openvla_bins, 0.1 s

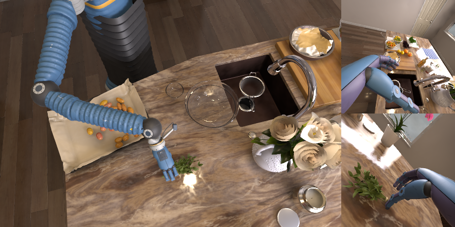R -4 244 1019, 10 54 83, 38 75 -54, 46, tips 15 11 144, 23 72 142, 6 72 142, -10 72 138. L 333 -547 859, 20 96 19, -86 27 -44, 116, tips 15 27 139, 23 -111 142, 6 -111 142, -11 -112 137. Camera 2027, -4 -42 -91

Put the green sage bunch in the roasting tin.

129 132 134 131 127 128 102 128 128 128 128 128 128 128 128 128 128 128 128 128 128 128 128 128 128 255 128 128 128 128 128 128 128 128 128 128 128 128
